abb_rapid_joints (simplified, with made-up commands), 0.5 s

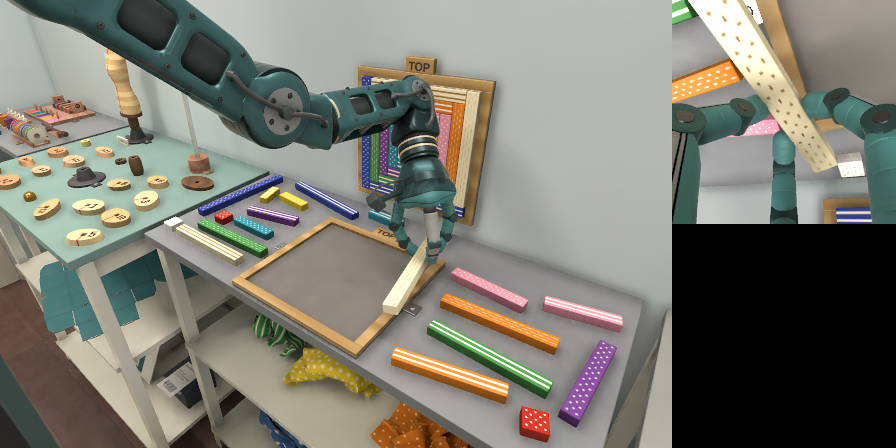R joints -18 41 46 -41 -109 -55, 563 56 71, 9 -14 -99, 36 93 -10, 26, tips 0 -20 151, 21 12 152, -17 10 151. Torso joints 738. Base. Camera 216 -421 472, 31 80 -52, 93 -38 -3
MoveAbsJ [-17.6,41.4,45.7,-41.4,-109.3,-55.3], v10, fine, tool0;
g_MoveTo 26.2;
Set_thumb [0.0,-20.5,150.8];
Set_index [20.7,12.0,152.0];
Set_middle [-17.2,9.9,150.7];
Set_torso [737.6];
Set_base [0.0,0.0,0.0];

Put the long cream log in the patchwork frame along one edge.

MoveAbsJ [-18.4,40.0,42.8,-36.5,-112.0,-42.2], v80, fine, tool0;
g_MoveTo 11.4;
Set_thumb [0.0,-13.3,147.7];
Set_index [7.5,4.4,145.8];
Set_middle [-7.0,3.6,145.5];
Set_base [0.1,0.0,0.0];
